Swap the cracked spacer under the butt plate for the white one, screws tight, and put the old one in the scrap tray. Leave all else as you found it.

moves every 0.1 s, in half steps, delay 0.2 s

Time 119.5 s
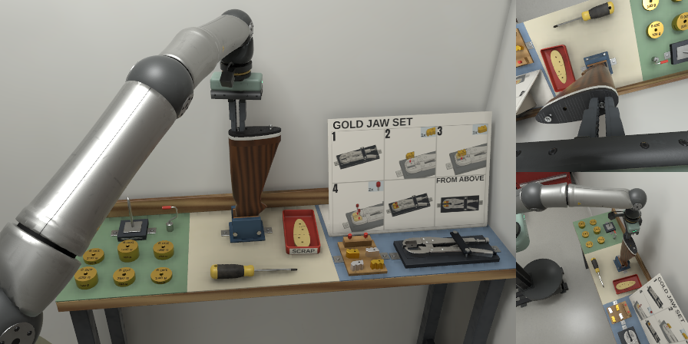C530 R485631521500600501405500532008e459571433

R500500497500616500500
R498500499499618502500
R498500499499618502500e491498505
R498500499500616500500
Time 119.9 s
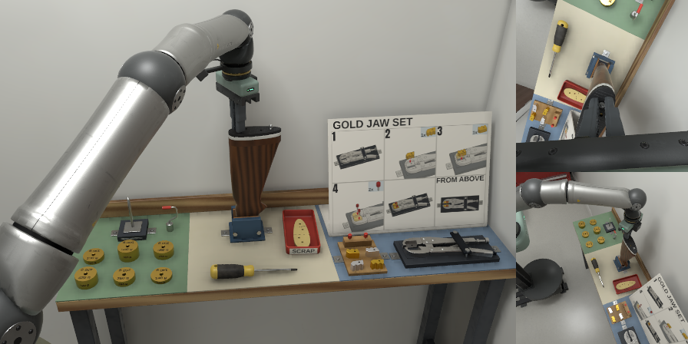C530 R485631521500600501465499594008e455570435

R498500499500616500500
R498500499500618500500
R498500499500618500500
R498500499500616500500
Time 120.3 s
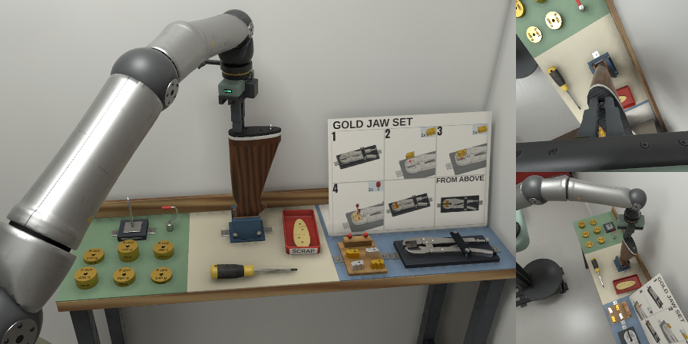C530 R485631520500600500551500586008e452569436

R498500499500608500510
R500500500500566500507
hold
R500500500500502500500
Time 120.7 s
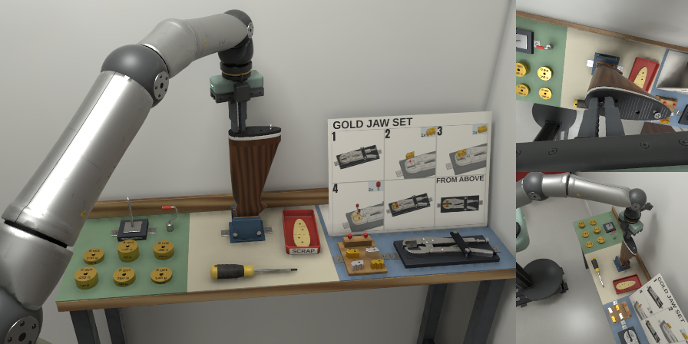C530 R485631520500600500598500521018e449568437

hold
hold
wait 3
R500500500500452500500e514504496
R500500500500402500500
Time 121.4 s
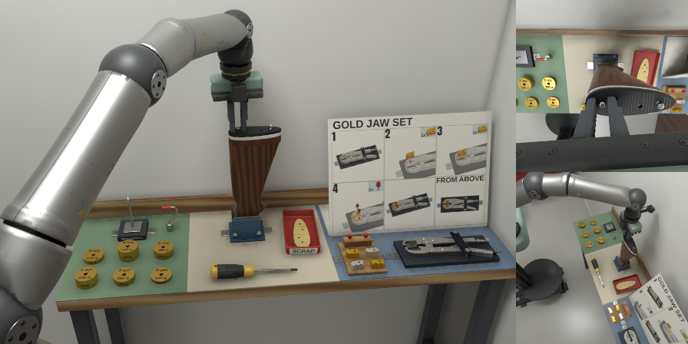C530 R485631520500600500598500518015e449568437

R503500500500386500500
R500500500500384500500
R500500500500382500500
R500500500500384500500
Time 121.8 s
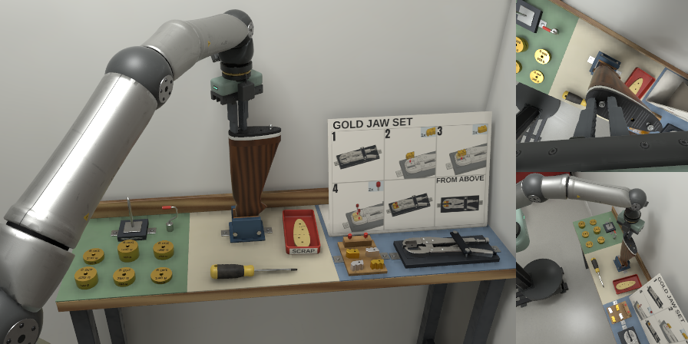C530 R485631520500600500564500577015e453569436

R500500500500384500500
R500500500498382499500e519508495
R500500500498382499500
R500500500500382500500
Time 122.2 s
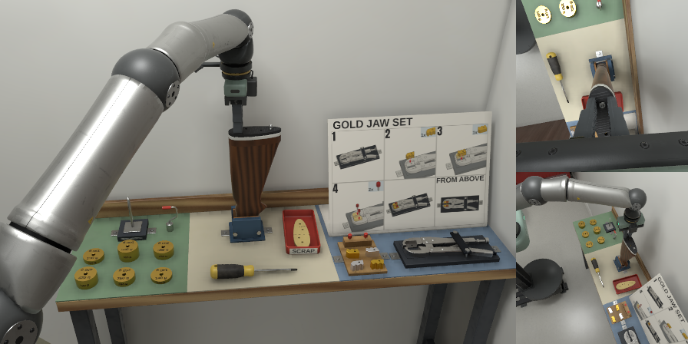C530 R485631520500600500480500598015e456570434

R500500500500384500500
R500500500500384500500
R500500500500384500500
R500500500500382500500
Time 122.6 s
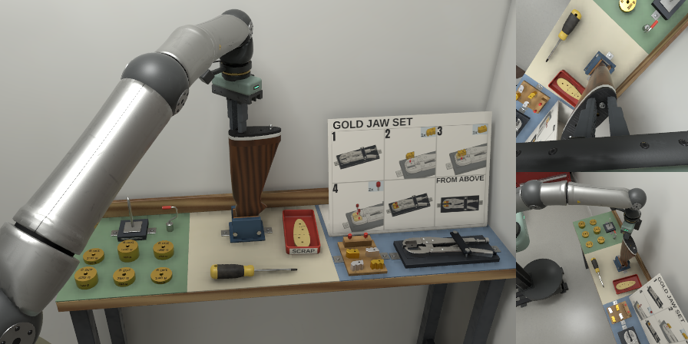C530 R485631520500600500411500546015e459571433

R500500500498382499500
R500500500498384499500e517512498
R500500500500384500500
R503500500500382500500
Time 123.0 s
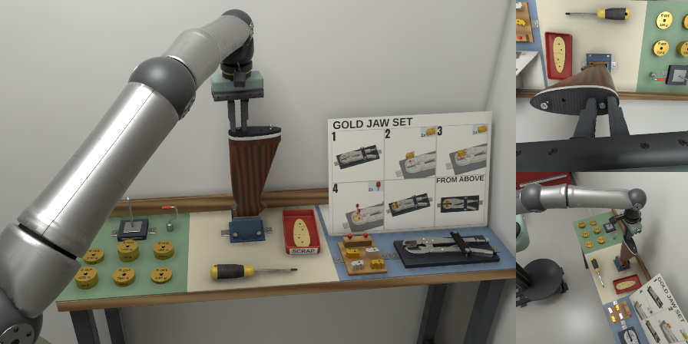C530 R485631520500600500409500459015e462573433

R499500502500382500500
R497500500500384500500
R501500498500384500500
R500500500500382500500
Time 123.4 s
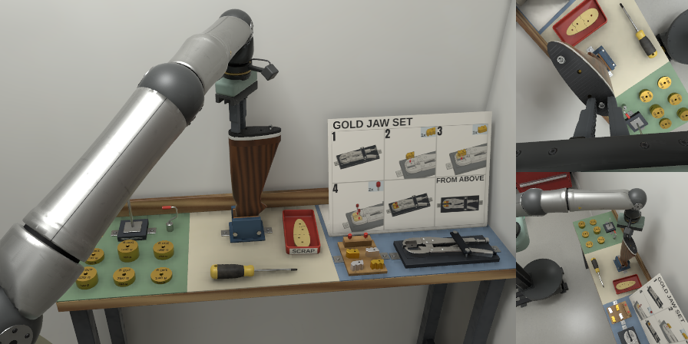C530 R485631520500600500474500403015e464574432

R499500502500382500500e513514500
R500500500500392500485
R501500498500434500500
R501500498500486500500
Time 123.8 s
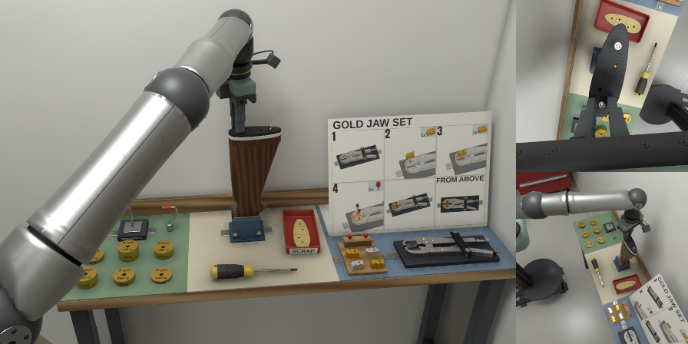C530 R485631520500600500559500419012e467577432

R500500500500546500500
R500500500500594500500
R501500498500614500500
R501500498500616500500e493494502
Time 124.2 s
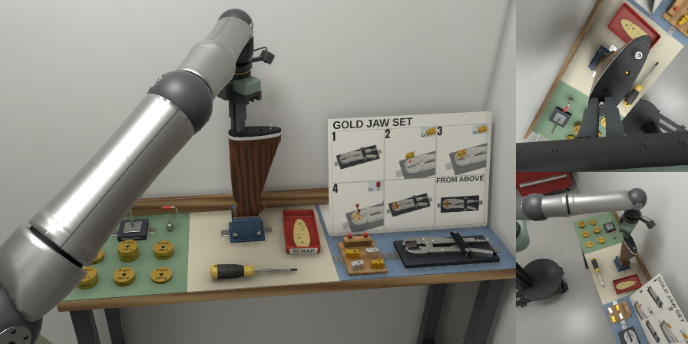C530 R485631520500600500553500416008e466576432

R501500498498618499500
R501500498498618499500
R501500498500616500500
R501500498500616500500
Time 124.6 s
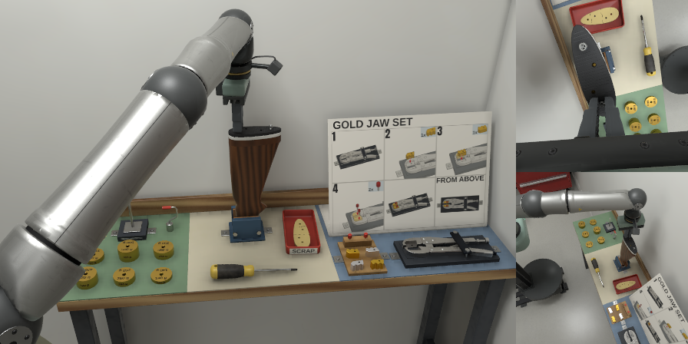C530 R485631521500600500468500405008e463574432

R501500498498618499500e492494504
R501500498497616500500
R501500498500616500500
R500500497500618500500
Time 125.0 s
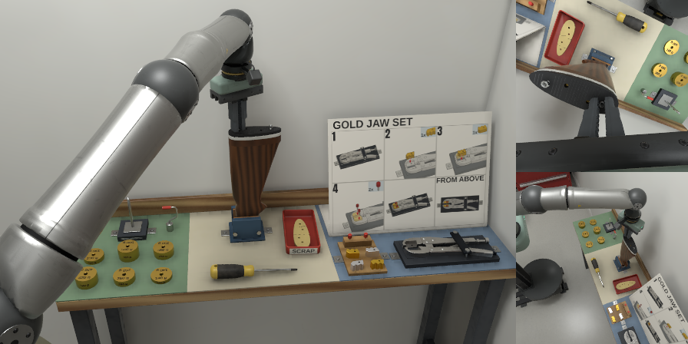C530 R485631521500600500406500465008e461573433

R500500497500618500500
R500500497500618500500
R500500497500616500500
R500500497499616502500
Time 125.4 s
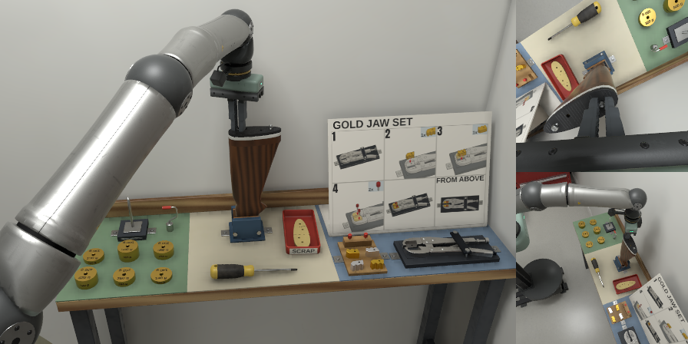C530 R485631521500600501414500552008e458570434

R500500497499618502500e491500505
R498500499500618500500
R498500499500618500500
R498500499500618500500
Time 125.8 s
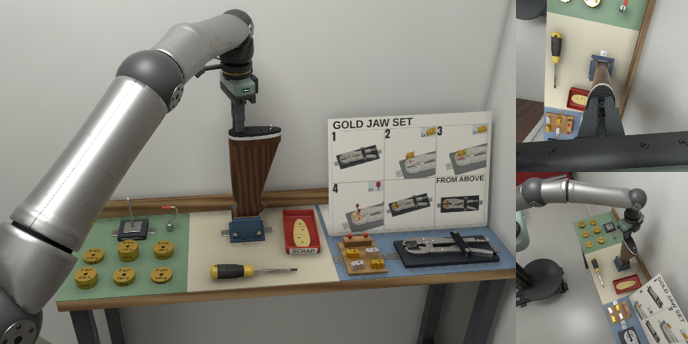C530 R485631520500600500487500599008e455569435

R498500499500618500500
R498500499500616500500
R500500500500616500500e491500505
R500500500500608500510
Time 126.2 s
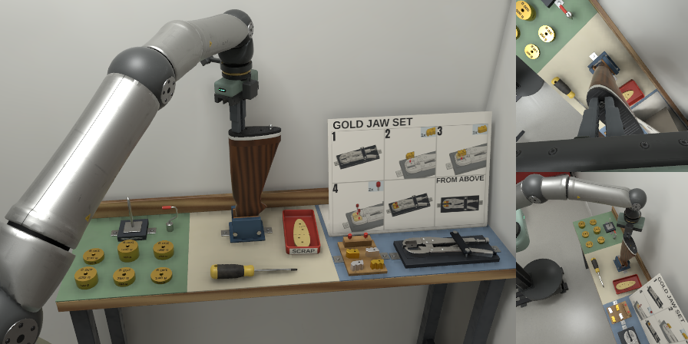C530 R485631520500600500569500572008e451568436

R500500500500566500507
hold
hold
hold
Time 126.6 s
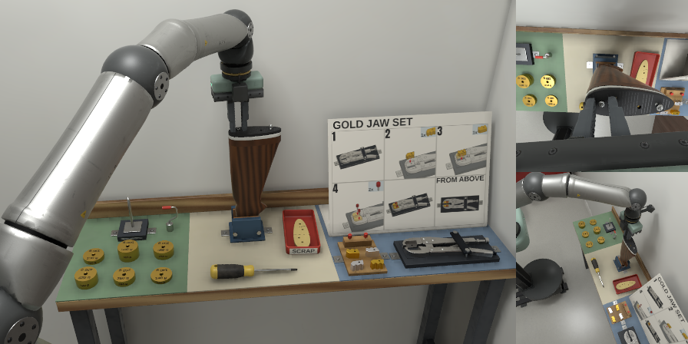C530 R485631520500600500598500518015e450568437

hold
hold
R500500500500452500500
R500500500500404500500
R500500500500386500500
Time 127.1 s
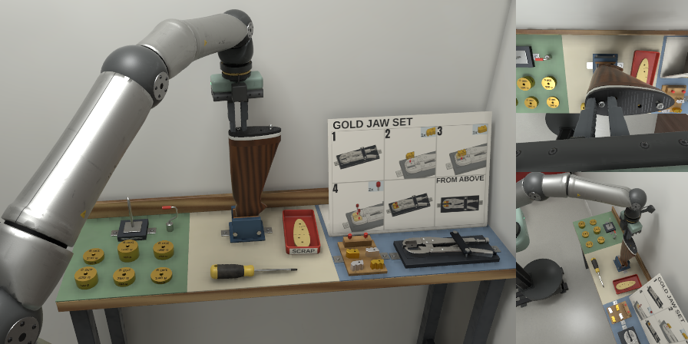C530 R485631520500600500597500523015e450568437

R500500500500384500500
R500500500500384500500
R500500500500384500500e521506493
R500500500498384499500
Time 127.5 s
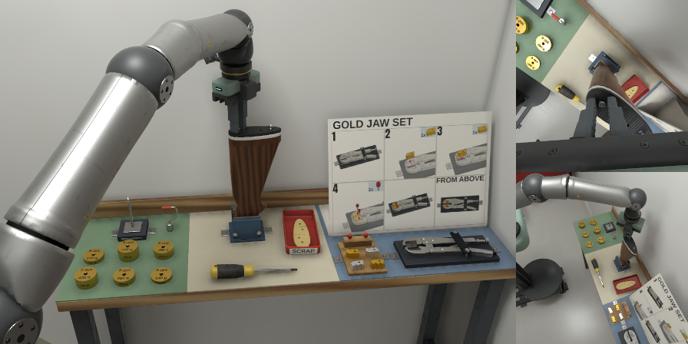C530 R485631520500600500546499589015e453569435

R501500498498384499500
R498500499499384502500
R500500500499384502500
R502500501500384500500
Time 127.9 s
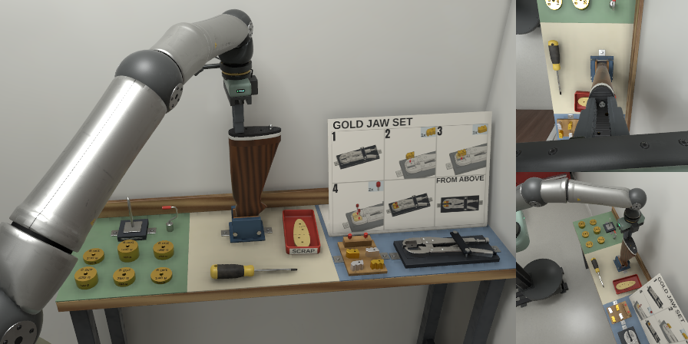C530 R485631520501600500460500592015e457570434

R500500500500384500500
R501500498500384500500e518508494
R500500500500384500500
R498500499500384500500
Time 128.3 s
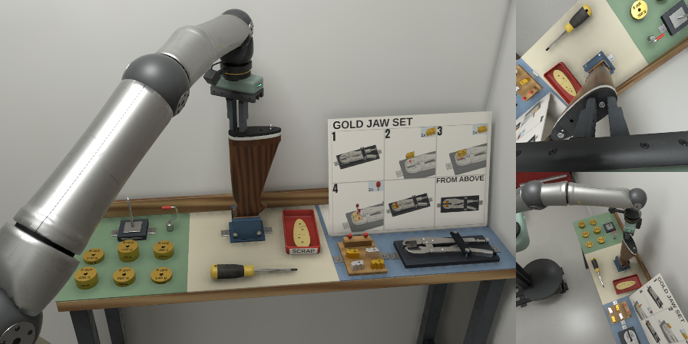C530 R485631520500600500404500527015e460572433

R498500499500384500500
R500500500500384500500
R502500501500384500500e515512497
R500500500500384500500
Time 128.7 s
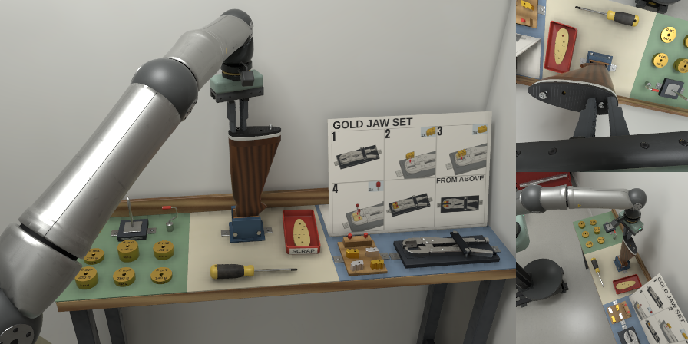C530 R485631520500600500418500442015e462573433

R500500500500384500500
R499500502500384500500
R502500501501384498500
R500500500500384500500e512512494
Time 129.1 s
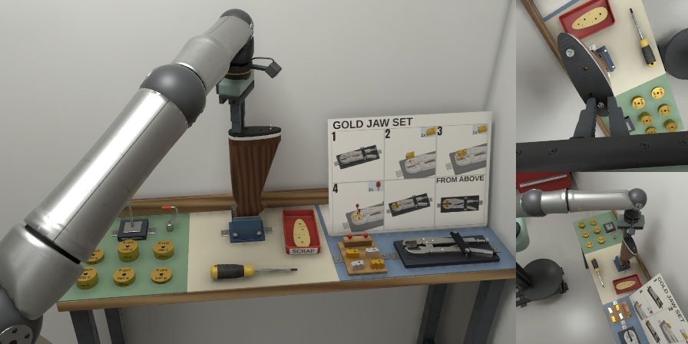C530 R485631520500600500493500400015e465575432

R498500499500392500485
R500500500500434500500
R500500500500486500500
R500500500500546500500
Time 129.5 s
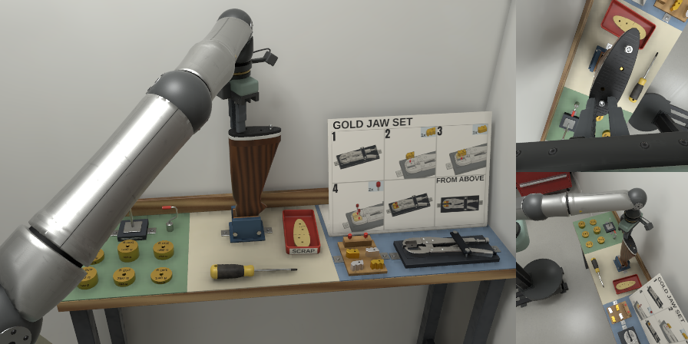C530 R485631520500600500567500426007e467577432

R500500500500592500500
R501500498500612500500
R501500498500616500500
R501500498500616500500e493494502
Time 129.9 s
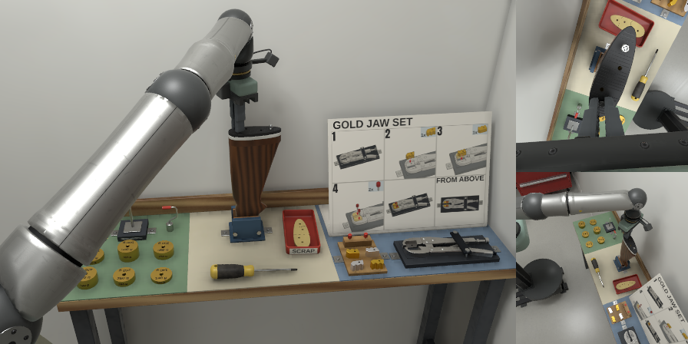C530 R485631520500600500530500405007e465575432

R501500498498616499500
R501500498498616499500
R501500498500618500500
R501500498500618500500
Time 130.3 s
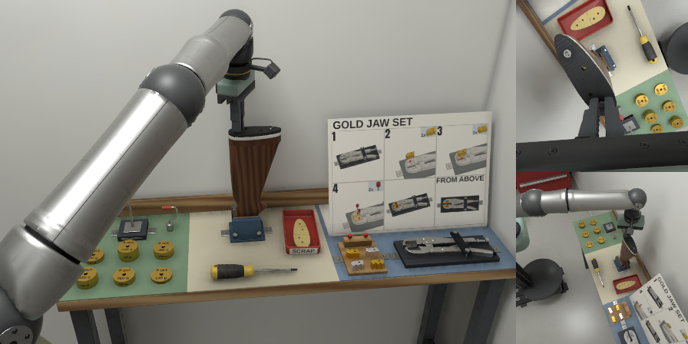C530 R485631521500600500437500423007e463574433

R501500498500616500500e492494504
R500500497500616500500
R500500497500616500500
R500500497499616502500
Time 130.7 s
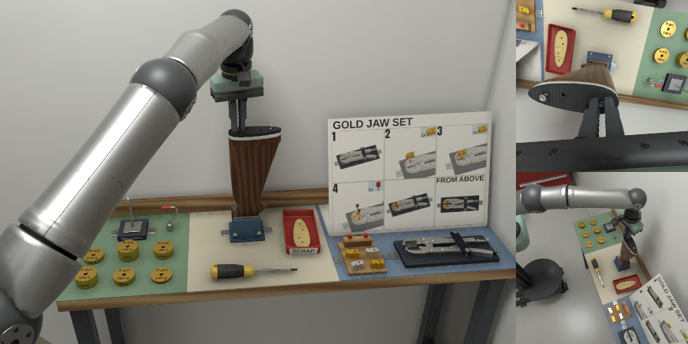C530 R485631521500600501401500489007e460572433

R500500497499616502500
R500500497499616502500
R500500497500618500500e492496507
R500500497498616499500
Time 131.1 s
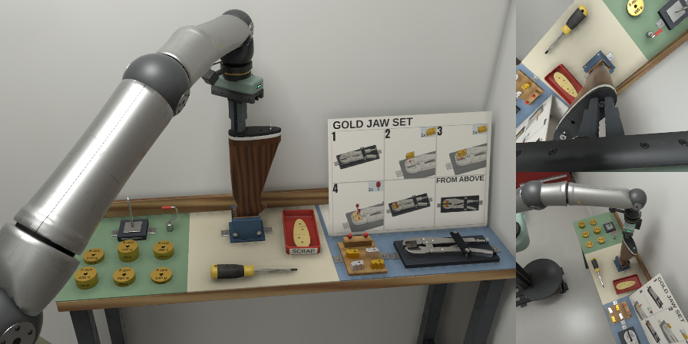C530 R485631521500600501429500570007e457570434

R498500499499616502500
R498500499499616502500
R498500499500616500500
R498500499500616500500
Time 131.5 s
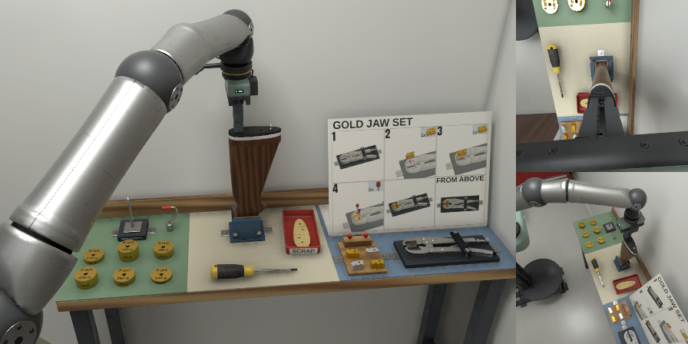C530 R485631520500600500510500599007e454570435

R498500499500616500500
R498500499500616500500e491496505
R500500500500608500510
R500500500500566500508
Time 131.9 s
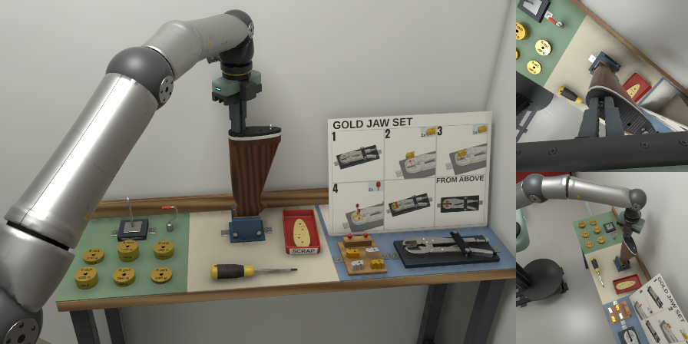C530 R485631520500600500583500555007e451569436

hold
hold
hold
hold
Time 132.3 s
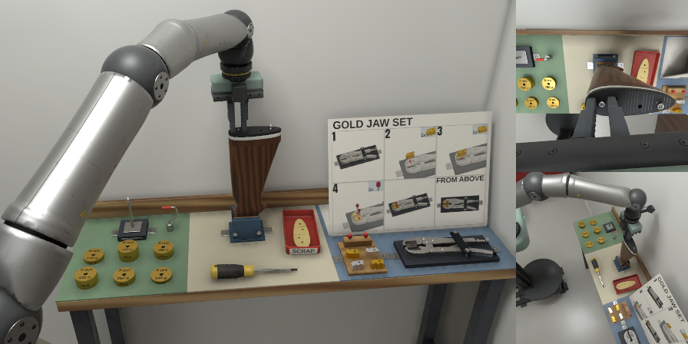C530 R485631520500600500598500518015e450568437

hold
R500492500500452500505
R500484500500404500500
R501482498500386500500
R503486500498386499500
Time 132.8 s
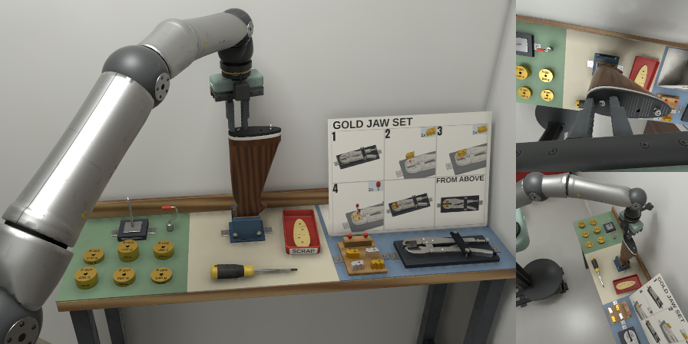C530 R485629520500600500586500552020e451568436

R507492501498384499500
R512498502500384500500
R518500499500386500497e527516496
R522500502501386498500
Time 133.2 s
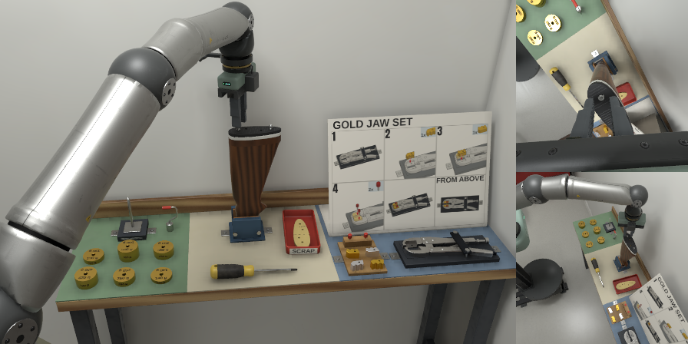C530 R486627520501600500515500599020e454570436

R529500503501386498500
R529500503500384497500
R532500502501384496500
R532500502501386496500
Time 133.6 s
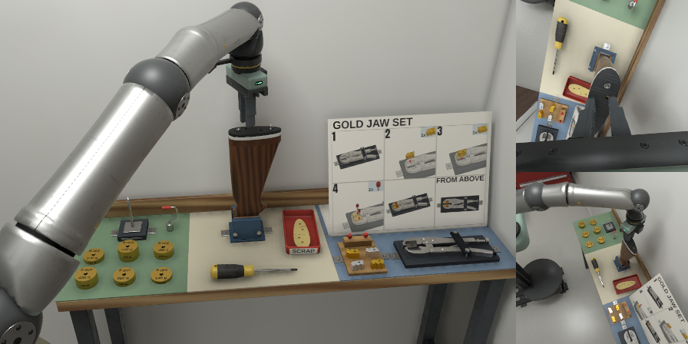C530 R492627521501600502433500575017e459575436

R532500502501386496500
R529502503498386496500
R526500503499384494500
R523502503499384494500
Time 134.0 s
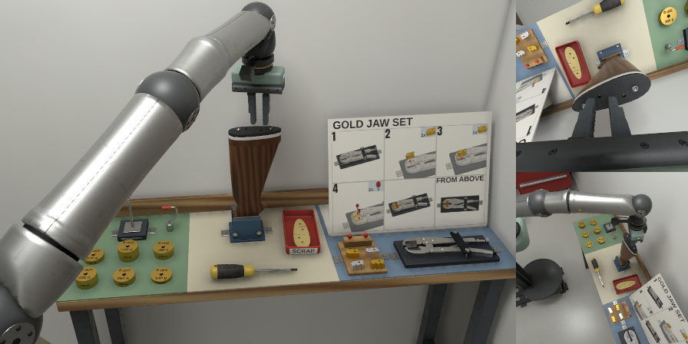C530 R499627521502600503400502497017e462581438

R520500501498386493500
R514500501498384493500
R509504502497384495500
R506508499497386495500
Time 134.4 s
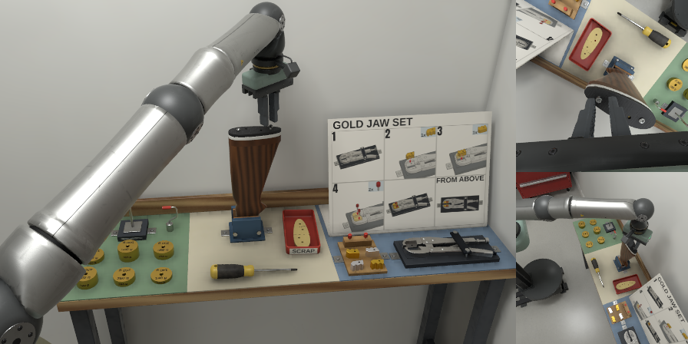C530 R503627522503600504439505421017e462586440

R500514503497386495500
R501508498497386495500
R500510500498384496500
R500506500498392496500
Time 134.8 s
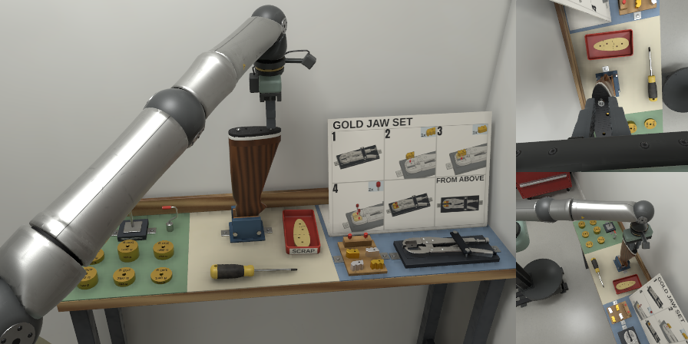C530 R504630522503600504522503402017e463587440

R501502498498434496500
hold
hold
hold
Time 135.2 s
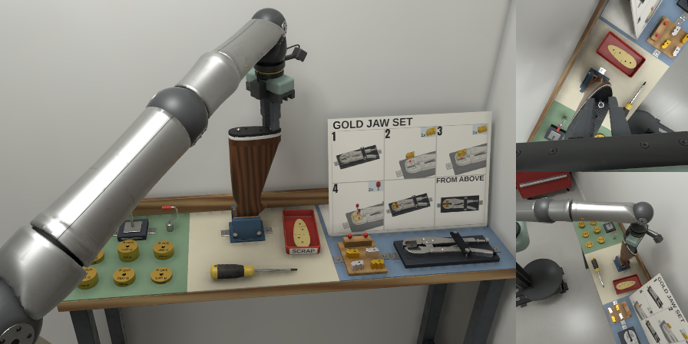C530 R504630522503600504567501426017e464586438

R499500502502502501490
R500500500502510501500
R503500500500550503500
R503500500502592504500e500508503
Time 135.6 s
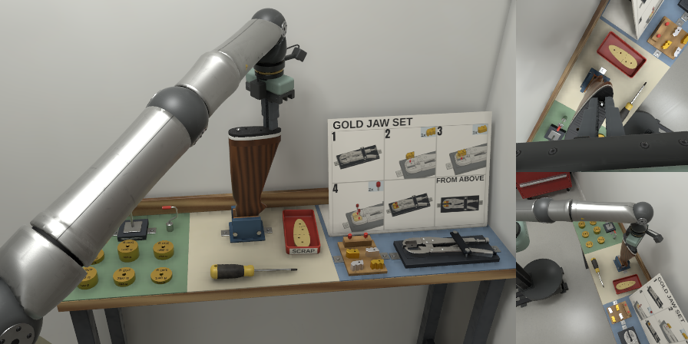C530 R504630522502600505565502424008e464585438

R500500500503612505497
R501500498503618505504
R501500498502618504500
R501500498502618504500
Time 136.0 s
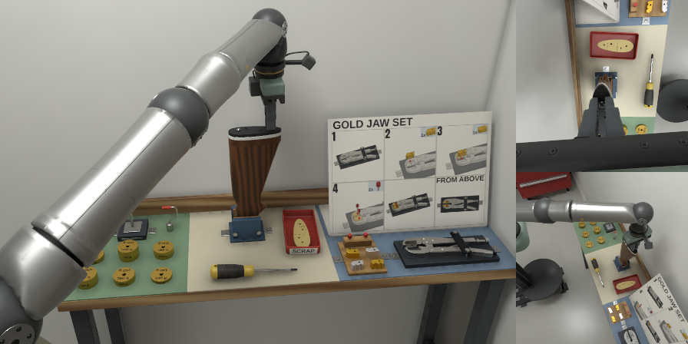C530 R504630522502600505481505402008e464586438

R501500498503618505500
R501500498503618505500
R501500498502618507500
R501500498502618507500
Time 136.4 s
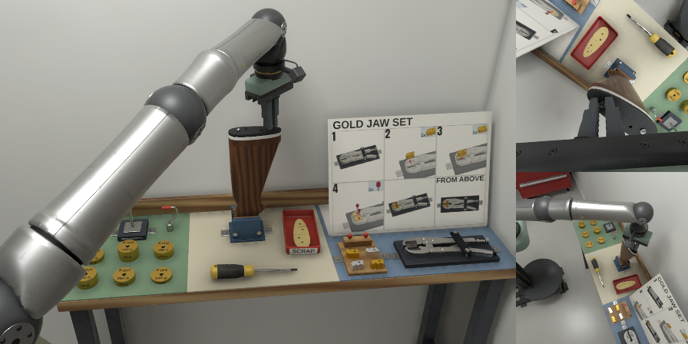C530 R504631522503600505418505444008e463585439

R500500497502618504500
R500500497502618504500
R500500497502618507500
R500500497502616507500
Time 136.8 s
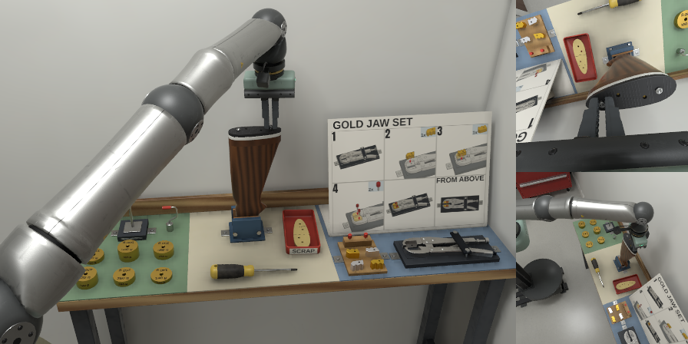C530 R504631522503600505404502529008e462585439

R500500497503616505500e503494497
R500500497503618505500
R500500497503618505500
R498500499502616507500
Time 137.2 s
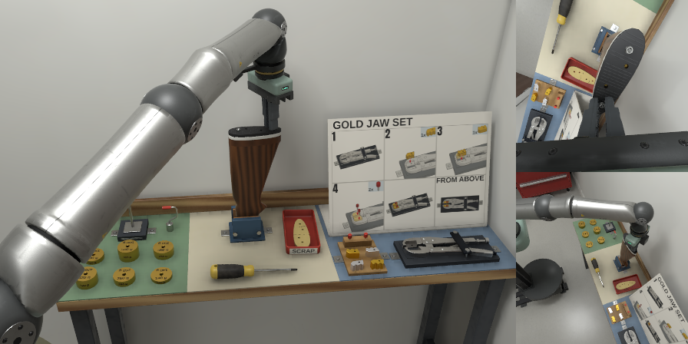C530 R504631522503600505463497593008e462585439

R498500499503616505500
R498500499503616505500
R498500499503618505500
R498500499503618505500
